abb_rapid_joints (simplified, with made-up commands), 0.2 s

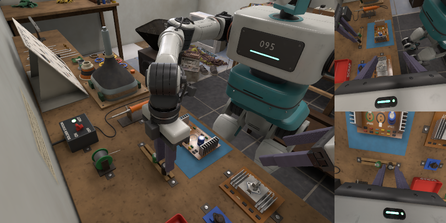R joints 99 -4 -98 39 -77 91 -130, 587 -7 58, 0 0 -100, 12 99 0, 33. L joints 112 70 -102 107 -46 75 -62, 400 198 135, -7 -64 -77, -99 11 0, 94. Torso joints 195. Base. Camera 822 253 517, -53 -57 -63, -73 68 0
T_ROB_R: MoveAbsJ [99.1,-4.4,-98.3,38.9,-77.1,91.4,-130.0], v10, fine, tool0;
T_ROB_R: g_MoveTo 33.0;
T_ROB_L: MoveAbsJ [111.8,70.2,-102.5,107.3,-45.8,75.3,-62.2], v10, fine, tool0;
T_ROB_L: g_MoveTo 94.0;
Set_torso [194.7];
Set_base [0.0,0.0,0.0];

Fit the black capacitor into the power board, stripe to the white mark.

T_ROB_R: MoveAbsJ [97.7,-4.0,-98.8,39.9,-77.7,89.9,-129.6], v100, fine, tool0;
